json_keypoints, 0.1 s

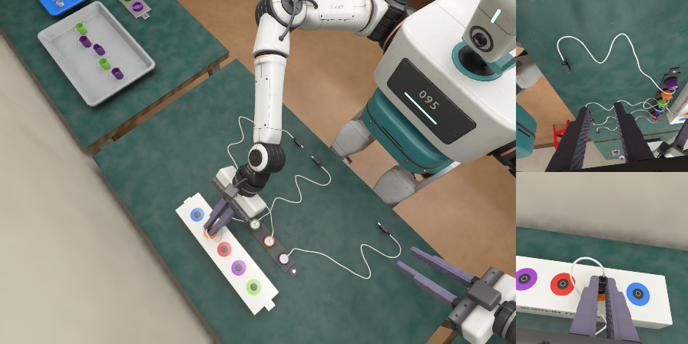R 696 -66 862, 70 8 -71, 11 -99 0, 11. L 363 254 937, 8 -70 -71, 99 11 0, 36. Base. Camera 639 80 1562, -17 -28 -95, -83 55 -1
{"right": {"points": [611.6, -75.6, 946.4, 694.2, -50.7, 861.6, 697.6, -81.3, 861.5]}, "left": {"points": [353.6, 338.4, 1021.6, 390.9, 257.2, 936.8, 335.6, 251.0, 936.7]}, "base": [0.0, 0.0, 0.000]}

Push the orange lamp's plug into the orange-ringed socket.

{"right": {"points": [611.9, -75.8, 936.9, 694.6, -56.5, 851.5, 696.8, -76.4, 851.5]}, "left": {"points": [353.6, 338.3, 1021.3, 390.9, 257.1, 936.5, 335.5, 250.9, 936.4]}, "base": [-0.2, 0.0, 0.000]}
